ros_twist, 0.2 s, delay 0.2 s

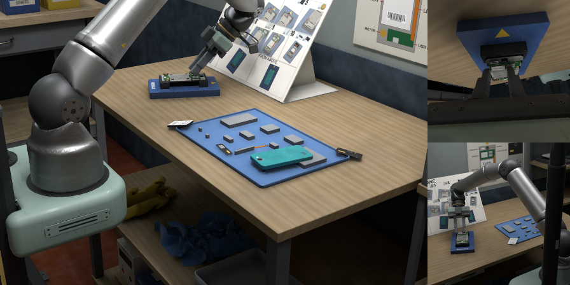R 493 251 59, -60 27 -75, -42 -91 1, 27. Camera -277 -1045 531, 49 77 -42, 84 -54 0

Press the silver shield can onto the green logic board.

twist: {linear: {x: 0.000, y: 0.000, z: 0.003}, angular: {x: 0.00, y: 0.00, z: 0.00}}
gripper: {position: 0.017}
